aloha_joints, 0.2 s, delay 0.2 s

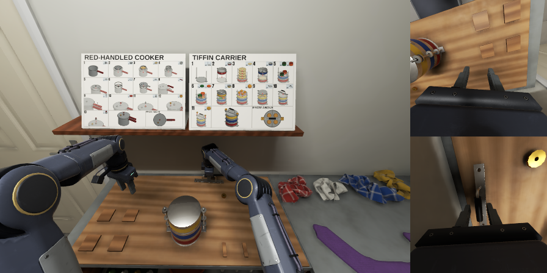R joints -13 79 18 29 -42 72 -59, 706 -24 58, 19 -1 -98, -98 7 -19, 37. L joints -11 23 -25 84 -10 71 -29, 484 328 211, 0 0 -100, 34 94 0, 42. Torso joints 505. Base. Head 0 31. Camera 64 1 723, 86 0 -51, 0 -100 0
[-0.201, 0.404, -0.444, 1.465, -0.181, 1.242, -0.503, 0.38, -0.220, 1.370, 0.308, 0.511, -0.737, 1.256, -1.035, 0.34, 0.505, 0.000, 0.000, 0.000, 0.001, 0.537]

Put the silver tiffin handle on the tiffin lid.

[-0.201, 0.404, -0.444, 1.465, -0.181, 1.243, -0.503, 0.38, -0.220, 1.368, 0.308, 0.515, -0.737, 1.255, -1.033, 0.00, 0.505, 0.000, 0.000, 0.000, -0.002, 0.540]
